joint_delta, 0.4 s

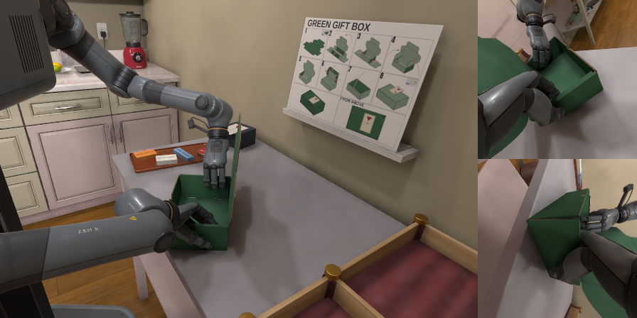R joints 20 44 -53 92 -130 19 113, 505 -43 27, 69 -2 -72, -2 100 -4, 4, tips 17 34 124, 24 54 125, 6 54 125, -13 53 121. L joints 18 43 -31 97 75 -71 -63, 499 184 52, 2 4 -100, 1 100 4, 9, tips 17 -36 122, 25 -62 124, 6 -62 123, -14 -62 120. Torso joints 761. Base. Camera 559 -601 529, 2 89 -45, 100 0 4

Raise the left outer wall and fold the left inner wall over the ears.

R569501442437605461447496t504527489i499482491m500496498r500497499 L542478489442498495492491t502482493i499512496m500505498r500502500 B500500500
